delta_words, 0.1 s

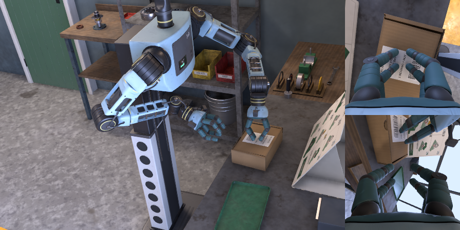R 60 1024 1375, 78 43 -45, 37 -90 -22, 32, tips 18 -24 131, 19 24 131, -19 24 131, -19 -24 131. L 218 1068 1377, -10 91 -40, -96 3 28, 14, tips 18 15 131, 19 -15 131, -19 -15 131, -19 15 131. Base. Camera 1160, -7 55 83, 99 13 0

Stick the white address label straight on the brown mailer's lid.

R left 1 near 2 tipaway 0 open 1t500500500i500500500m500501501r500500500 L down 2 tipaway 0t500500500i500501500m500499501r500501500 B500500500
